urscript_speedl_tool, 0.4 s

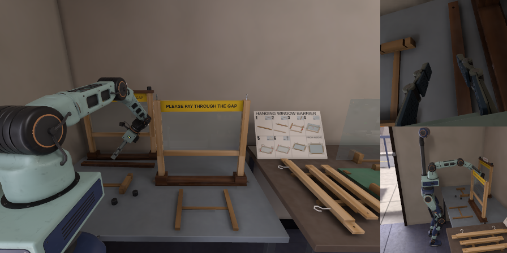R -450 482 991, -64 77 -10, -9 5 99, 56. Base. Camera 582, 0 30 95, 100 1 0

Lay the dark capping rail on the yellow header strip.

speedl(in_tool([-0.008, 0.053, 0.054, -0.23, 0.01, 0.15]), a=5)
rq_move(151)
set_base([0.000, 0.000, 0.000])
